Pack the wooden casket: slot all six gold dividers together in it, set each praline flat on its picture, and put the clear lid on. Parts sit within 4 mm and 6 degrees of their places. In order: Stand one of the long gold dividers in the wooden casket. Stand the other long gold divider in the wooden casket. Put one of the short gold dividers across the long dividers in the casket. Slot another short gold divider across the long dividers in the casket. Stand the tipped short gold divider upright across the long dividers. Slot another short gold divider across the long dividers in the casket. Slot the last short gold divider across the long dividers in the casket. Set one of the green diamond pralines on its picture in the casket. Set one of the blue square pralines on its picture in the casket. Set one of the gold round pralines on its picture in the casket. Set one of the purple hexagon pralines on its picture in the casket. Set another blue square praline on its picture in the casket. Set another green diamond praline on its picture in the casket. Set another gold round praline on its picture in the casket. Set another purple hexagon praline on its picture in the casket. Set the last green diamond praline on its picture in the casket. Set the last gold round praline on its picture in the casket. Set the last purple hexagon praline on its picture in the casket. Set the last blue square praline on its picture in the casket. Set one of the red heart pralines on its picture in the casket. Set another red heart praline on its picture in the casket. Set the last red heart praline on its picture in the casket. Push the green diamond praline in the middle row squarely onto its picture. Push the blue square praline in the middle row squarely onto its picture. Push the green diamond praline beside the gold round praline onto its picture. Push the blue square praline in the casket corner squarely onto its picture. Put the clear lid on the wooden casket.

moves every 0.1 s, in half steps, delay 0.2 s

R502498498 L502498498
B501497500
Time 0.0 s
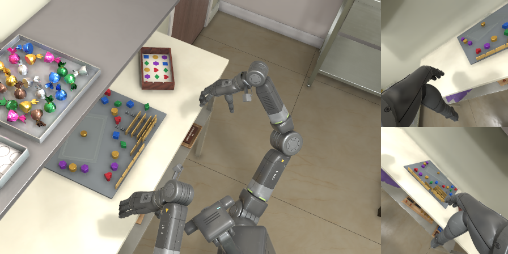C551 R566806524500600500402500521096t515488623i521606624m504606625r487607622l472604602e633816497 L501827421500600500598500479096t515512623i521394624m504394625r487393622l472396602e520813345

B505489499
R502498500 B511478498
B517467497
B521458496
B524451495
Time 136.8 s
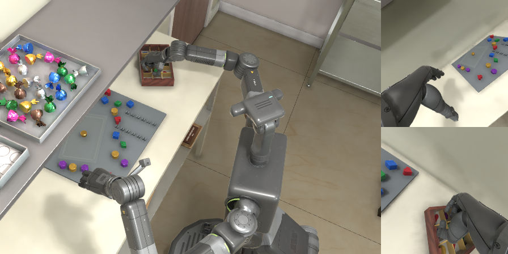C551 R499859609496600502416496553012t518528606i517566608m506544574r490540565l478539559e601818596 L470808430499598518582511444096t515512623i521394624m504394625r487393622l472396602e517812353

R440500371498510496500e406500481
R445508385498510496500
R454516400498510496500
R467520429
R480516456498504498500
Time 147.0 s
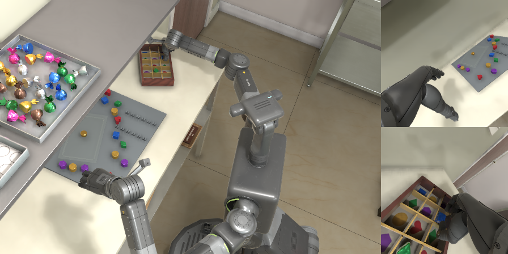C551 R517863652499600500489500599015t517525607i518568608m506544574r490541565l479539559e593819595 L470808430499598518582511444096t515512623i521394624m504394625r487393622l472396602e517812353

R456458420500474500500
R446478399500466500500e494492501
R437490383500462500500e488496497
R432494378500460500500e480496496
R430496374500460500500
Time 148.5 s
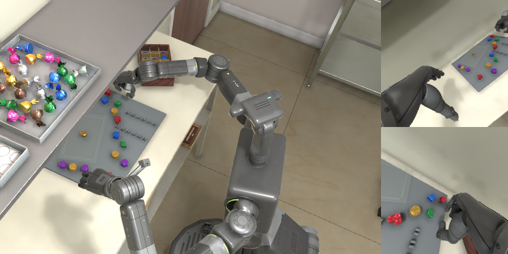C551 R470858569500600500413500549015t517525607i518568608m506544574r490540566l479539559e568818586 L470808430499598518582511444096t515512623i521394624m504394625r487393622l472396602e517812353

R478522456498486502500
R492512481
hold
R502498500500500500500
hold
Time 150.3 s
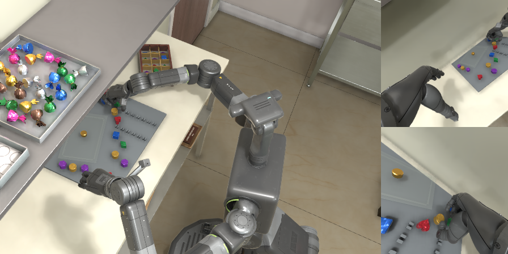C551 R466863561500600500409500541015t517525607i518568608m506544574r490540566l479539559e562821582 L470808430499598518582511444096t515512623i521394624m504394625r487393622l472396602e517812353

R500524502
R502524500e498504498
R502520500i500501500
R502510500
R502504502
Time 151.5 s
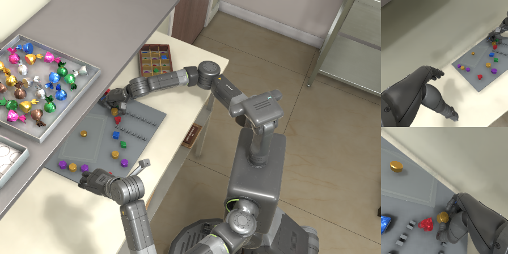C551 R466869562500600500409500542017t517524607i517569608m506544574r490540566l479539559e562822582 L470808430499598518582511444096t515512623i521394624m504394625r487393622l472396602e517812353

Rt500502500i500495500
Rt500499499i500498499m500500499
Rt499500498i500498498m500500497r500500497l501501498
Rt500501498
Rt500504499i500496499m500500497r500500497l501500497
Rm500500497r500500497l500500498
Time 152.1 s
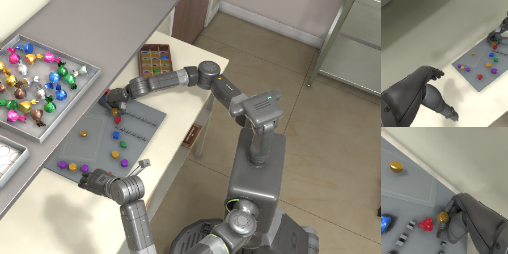C551 R466869562500600500409500542014t517525606i518565607m506544572r490540564l479539558e562822582 L470808430499598518582511444096t515512623i521394624m504394625r487393622l472396602e517812353

R502496500m500500497l500500498
R502486500t500502500m500500497r500501498l500501498
R502472500
R502450502500502500500i500497499
R505436508500504500500
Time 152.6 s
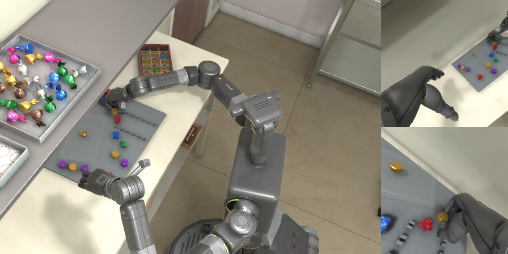C551 R466867562500600500409500542013t517527607i517565608m506544568r490541561l479540555e562822582 L470808430499598518582511444096t515512623i521394624m504394625r487393622l472396602e517812353

R510436521500508500500
R520452540500516500500
R528474566500526500500
R536488587500532500500e530490519
R542498601500536500500e536492521
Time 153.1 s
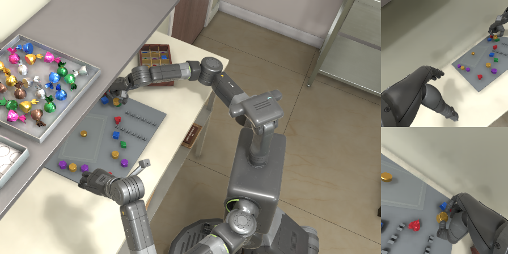C551 R469855569500600500414500551013t517527607i517565608m506544567r490541560l479540554e565817584 L470808430499598518582511444096t515512623i521394624m504394625r487393622l472396602e517812353

R542498605500538500500e536494519
R544498604500540500500
R544500606502542500500
R544498606502542500500
R542498605500540500500
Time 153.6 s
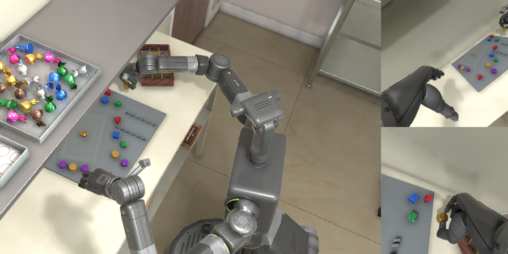C551 R479855595500600500435500576013t517527607i517565608m506544567r490541560l479540554e573816589 L470808430499598518582511444096t515512623i521394624m504394625r487393622l472396602e517812353

R544496606500540500500
R544496604500540500500e511492505
R544498604502540500500
R542500603502540500500
R539508591500536500500
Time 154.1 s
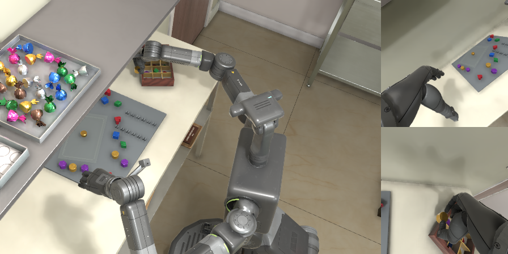C551 R489855621500600500465500594013t517527607i517565608m506544567r490541560l479540554e577816590 L470808430499598518582511444096t515512623i521394624m504394625r487393622l472396602e517812353

R531516575500530500500
R523518554502520500500
R515516535502514500500
R509506515
hold
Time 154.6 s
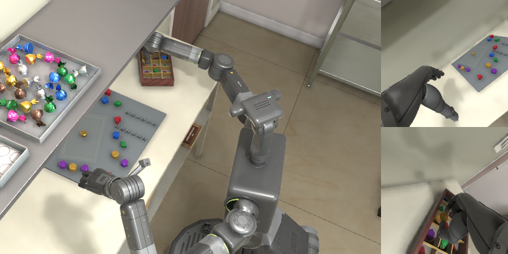C551 R496859638500600500487500599013t517527607i517565608m506544567r490541560l479540554e575817590 L470808430499598518582511444096t515512623i521394624m504394625r487393622l472396602e517812353

hold
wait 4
R500498496
hold
hold
hold
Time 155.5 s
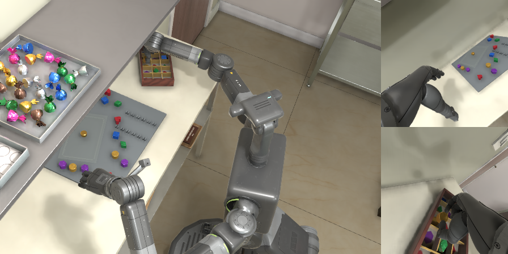C551 R496859639500600500488500599013t517527607i517565608m506544567r490541560l479540554e575817589 L470808430499598518582511444096t515512623i521394624m504394625r487393622l472396602e517812353

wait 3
R502506498
R502518498500502500500
R502526498
R502526498
R502518498
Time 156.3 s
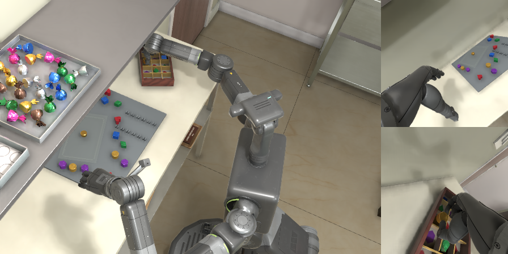C551 R496863638500600500489500599013t517527607i517565608m506544567r490541560l479540554e575819589 L470808430499598518582511444096t515512623i521394624m504394625r487393622l472396602e517812353

R502510498
R502502498
hold
hold
R502498500
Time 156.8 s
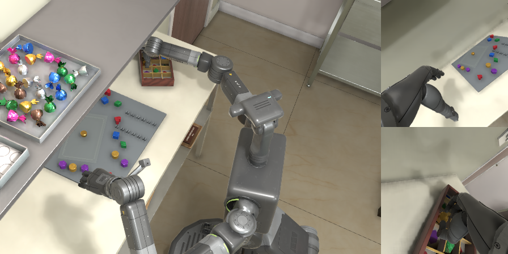C551 R496866638500600500489500599013t517527607i517565608m506544567r490541560l479540554e575820589 L470808430499598518582511444096t515512623i521394624m504394625r487393622l472396602e517812353

hold
Rt500501499i500499499
Rt501500500i500499500
Rt500499500i500501500
Rt500498500i500502500
Rt499497500i500503500
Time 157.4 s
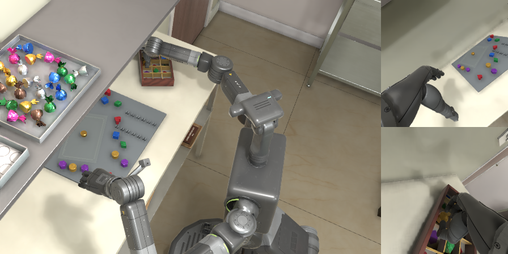C551 R496866638500600500489500599013t518527607i517565608m506544567r490541560l479540554e575820589 L470808430499598518582511444096t515512623i521394624m504394625r487393622l472396602e517812353

Rt499497500i499505500m500500503r500500502l500500502
Rm500500505r500500503
Ri500502499m500500505r500501503
Rm500500504r500500502l500500502
Rt500500499r500500502
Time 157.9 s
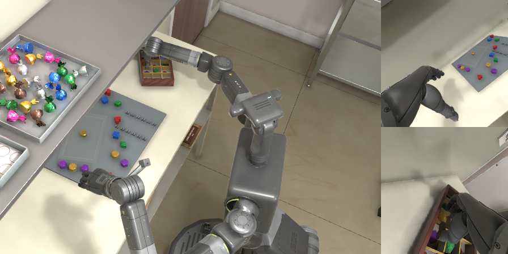C551 R496866638500600500489500599019t516523607i517570608m506543572r490541563l478540556e575820589 L470808430499598518582511444096t515512623i521394624m504394625r487393622l472396602e517812353

R502496498l500500502
R502494498r500500502
R502486496
R501476494r500499501l501499501
R500464480500496500500e504484502
R498452460500490500500e513478505
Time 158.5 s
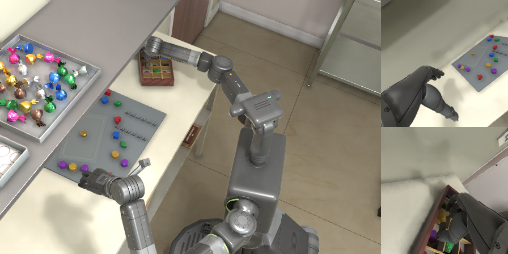C551 R496864638500600500489500599019t517523606i517570607m506543574r490541566l478540559e575819589 L470808430499598518582511444096t515512623i521394624m504394625r487393622l472396602e517812353

R495454428500482500500e521482508
R493468400500474500500e523492510
R488484377500468500500e525498510
R487494365500466500500
R487498359500464500500
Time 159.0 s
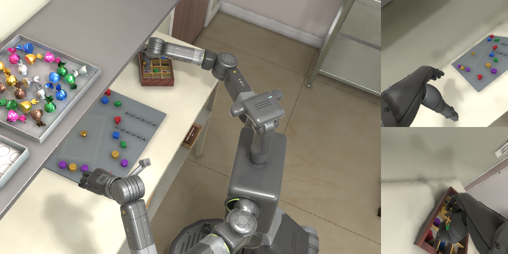C551 R494856620500600500473500596019t517523606i517570607m506543574r490540566l479539559e581816591 L470808430499598518582511444096t515512623i521394624m504394625r487393622l472396602e517812353

R489498356498464498500
R489498358498464498500e487498495
R486498355498462500500e477496492
R487498359500464500500
R487498359498464500500
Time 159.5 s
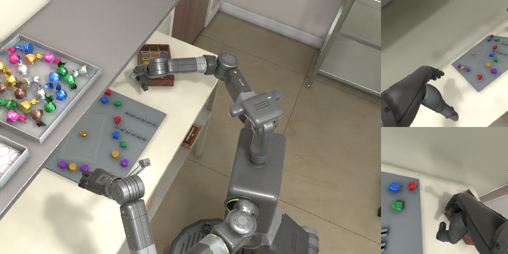C551 R491856585500600501445499583019t517523606i517570607m506543574r490540566l479539559e580816591 L470808430499598518582511444096t515512623i521394624m504394625r487393622l472396602e517812353

R487498361498464500500
R489498358498462500500e447498475
R489498360500464500500e443494469
R489496358500464500500e436494464
R489498360500464500500e434500458
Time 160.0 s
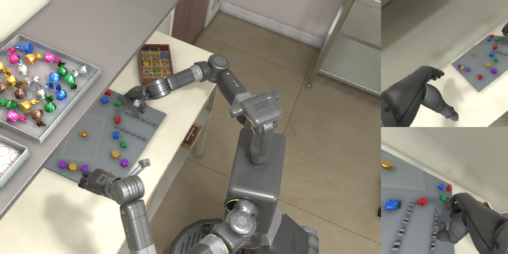C551 R488856550500600500422500562019t517523606i517570607m506543574r490540566l479539559e568816586 L470808430499598518582511444096t515512623i521394624m504394625r487393622l472396602e517812353

R489500362498464498500e431502452
R487498363498464500500e430500444
R487500363498464500500e432500440
R490510368500466500500e436504438
R491526382500470500500e444514441
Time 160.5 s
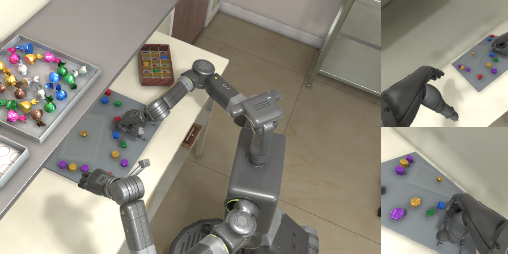C551 R484856516500600500407500536019t517523606i517570607m506543574r490540566l479539559e551816573 L470808430499598518582511444096t515512623i521394624m504394625r487393622l472396602e517812353

R493532408500476500500e459518454
R496528440498484500500
R499516468498490502500
hold
hold
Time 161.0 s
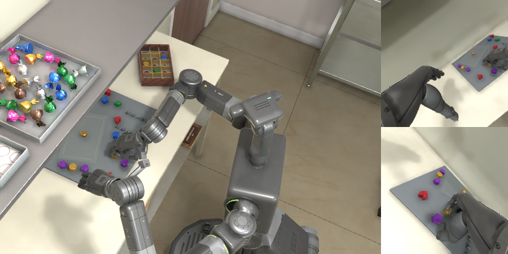C551 R482862495500600500402500518019t517523606i517570607m506543574r490540566l479539559e541819563 L470808430499598518582511444096t515512623i521394624m504394625r487393622l472396602e517812353

R502498502
hold
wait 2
R502498504
R503498506
hold
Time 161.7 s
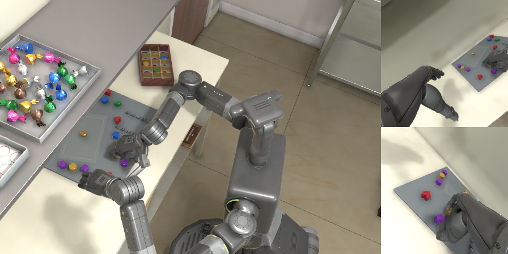C551 R482863495500600500402500518019t517523606i517570607m506543574r490540566l479539559e541820563 L470808430499598518582511444096t515512623i521394624m504394625r487393622l472396602e517812353

hold
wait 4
R502508500
R502518500500498498500
R502526500
R502524502500498500500
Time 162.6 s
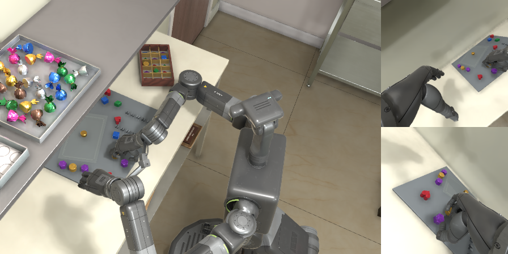C551 R482865495500600500401500517019t517523606i517570607m506543574r490540566l479539559e542821563 L470808430499598518582511444096t515512623i521394624m504394625r487393622l472396602e517812353

R502518502
R502510502
hold
hold
hold
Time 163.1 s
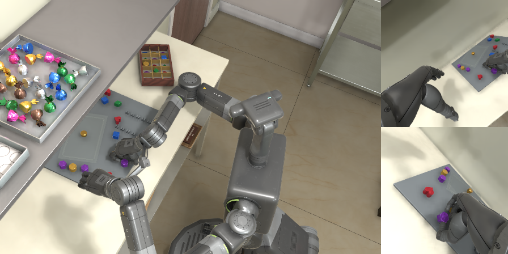C551 R482869495500600500401500516019t517523606i517570607m506543574r490540566l479539559e542823563 L470808430499598518582511444096t515512623i521394624m504394625r487393622l472396602e517812353

Rt501502500i500498500
Rt501505500i500495500
hold
Ri500495500
Rt500502500i501495500
Rt499498500i500499500
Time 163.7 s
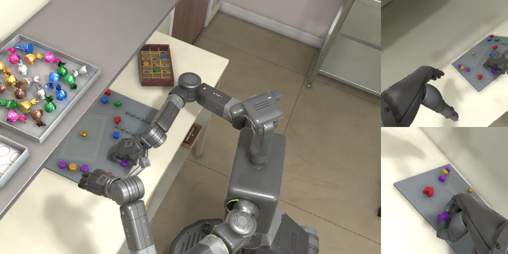C551 R482869495500600500401500516012t517527606i517566608m506543574r490540566l479539559e542823563 L470808430499598518582511444096t515512623i521394624m504394625r487393622l472396602e517812353

Rt500500499i501498499m500500498r500501498l500500499
Rt500501499m500500497r500500497l500500497
Rt500503499i500497499m500500497
Rm500500497r500500497
Ri500496499m500500497r500500497l501501498
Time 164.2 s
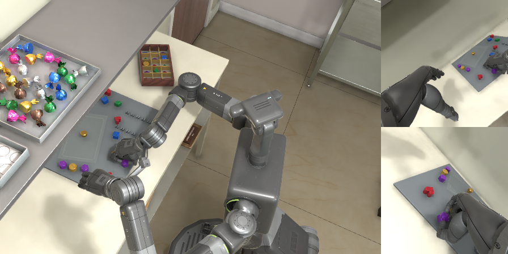C551 R482869495500600500401500516012t517527606i518565608m506544571r490540564l479539557e542823563 L470808430499598518582511444096t515512623i521394624m504394625r487393622l472396602e517812353

Rm500500497
R502496502m500500497r500501498l500501498
R502486502
R502470502
R502446504r499501499l500500499
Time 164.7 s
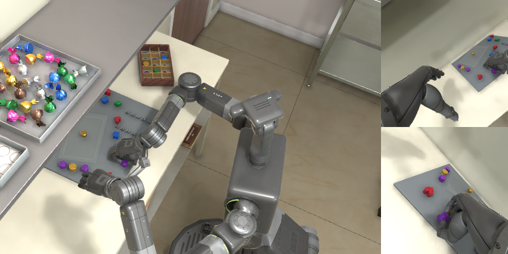C551 R482868495500600500401500516011t517528606i517565608m506544567r490541560l479540554e542823563 L470808430499598518582511444096t515512623i521394624m504394625r487393622l472396602e517812353

R503430510e503460506
R507436529500504500500
R511450551500508500500
R516474581500512500500
R518488601500514500500
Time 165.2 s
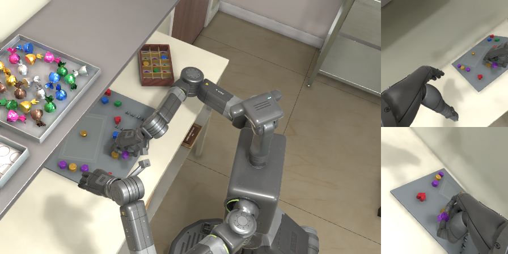C551 R483854502500600500402500520011t517528606i517565608m506544567r490542559l478540554e544816566 L470808430499598518582511444096t515512623i521394624m504394625r487393622l472396602e517812353

R519498613500516500500e566500564
R521498615500516500500e572498564
R521498617500516500500
R521498615500516500500
R519498617500518500500
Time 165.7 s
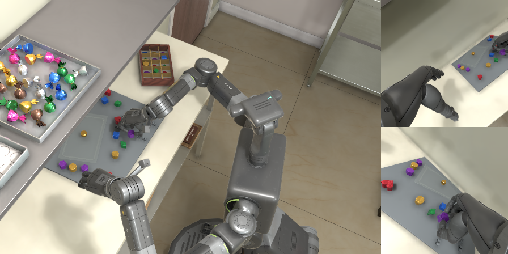C551 R487854527500600500405500531011t517528606i517565608m506544567r490542559l478540554e560816581 L470808430499598518582511444096t515512623i521394624m504394625r487393622l472396602e517813353

R521498617500518500500
R521498619502516500500e571498533
R521498617502516500500e567496528
R519498615500516500500e565498524
R519498615500516500500e558502519
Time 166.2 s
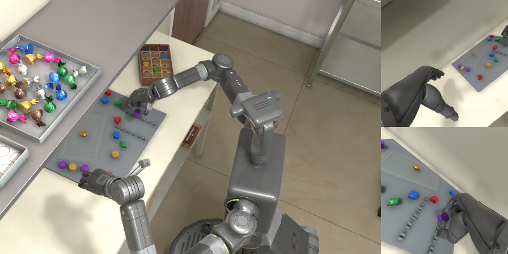C551 R492854556500600500410500544011t517528606i517565608m506544567r490542559l478540554e578816591 L470808430499598518582511444096t515512623i521394624m504394625r487393622l472396602e517812353

R519496619500518500500e558500517
R521496617502518500500
R521498615502518500500
R521498615500516500500
R521498617500516500500
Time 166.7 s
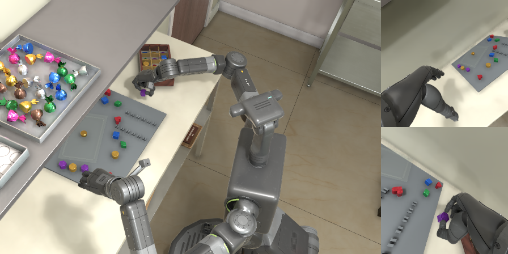C551 R496854584501600500418500557011t517528606i517565608m506544567r490542559l478540554e591817594 L470808430499598518582511444096t515512623i521394624m504394625r487393622l472396602e517812353

R521498617500516502500
R519498617502518502500
R519498617502518500500
R519496613502516500500e504496500
R521496613502516500500e498492500
